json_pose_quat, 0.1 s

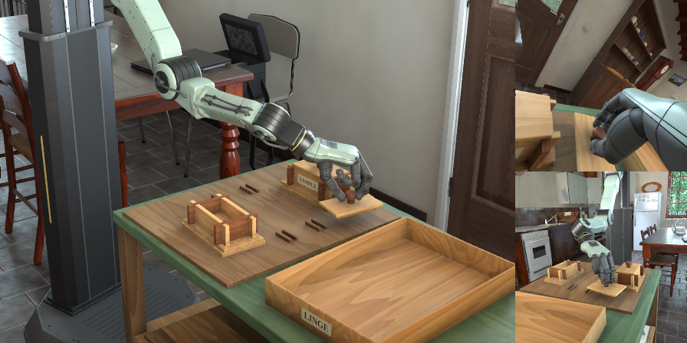R 823 25 86, 25 18 -95, 79 53 31, 20, tips 19 34 148, 32 73 150, 8 73 150, -14 50 70. Base. Camera 1750 -1532 913, -56 73 -39, 79 61 0
{"arm": {"position": [0.823, 0.025, 0.086], "rotation": [0.069, 0.463, 0.873, 0.138], "gripper": 0.020, "thumb": [0.019, 0.034, 0.148], "index": [0.032, 0.073, 0.150], "middle": [0.008, 0.073, 0.150], "ring": [-0.014, 0.050, 0.070]}, "base": [0.000, 0.000, 0.000]}

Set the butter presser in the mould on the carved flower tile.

{"arm": {"position": [0.806, 0.004, 0.098], "rotation": [0.077, 0.516, 0.843, 0.134], "gripper": 0.005, "thumb": [0.021, 0.053, 0.143], "index": [0.029, 0.063, 0.146], "middle": [0.007, 0.064, 0.145], "ring": [-0.014, 0.051, 0.068]}}
